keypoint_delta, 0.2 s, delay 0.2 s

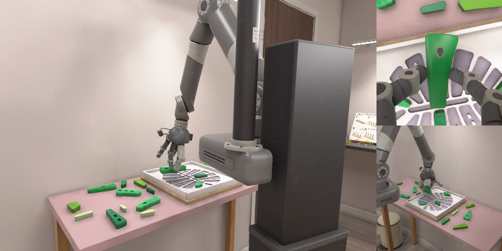R -60 307 1064, -16 98 -6, -43 -1 90, 30, tips 0 -29 177, 30 126 156, 0 24 178, -30 125 157. Base. Camera 1259, 0 12 99, 100 -1 0

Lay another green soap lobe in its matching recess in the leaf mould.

R522535519500499509505499478t500505499m500491497r500502498 B500500500
